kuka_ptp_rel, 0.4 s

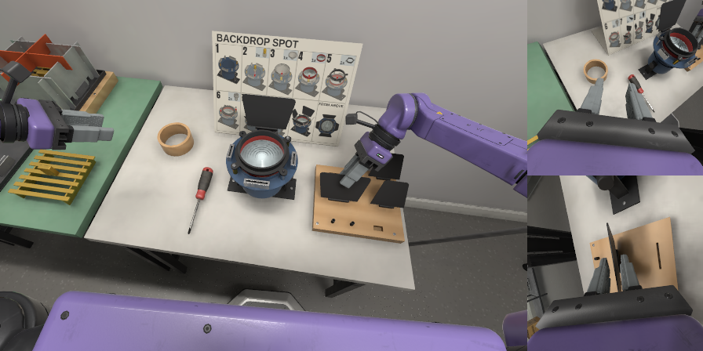R joints 83 52 81 89 94 96 -79, 463 -185 852, -39 45 -80, 88 -6 -46, 22. L joints 79 109 102 120 111 58 -61, 453 382 1012, 55 -53 -65, -69 -72 0, 42. Torso joints 715. Base. Head 4 59. Camera 118 5 1415, 51 4 -86, 8 -100 0

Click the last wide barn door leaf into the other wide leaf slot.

R: PTP_REL {A1 -0.22, A2 -0.11, A3 -0.06, A4 0.17, A5 0.04, A6 -0.44, A7 0.31}
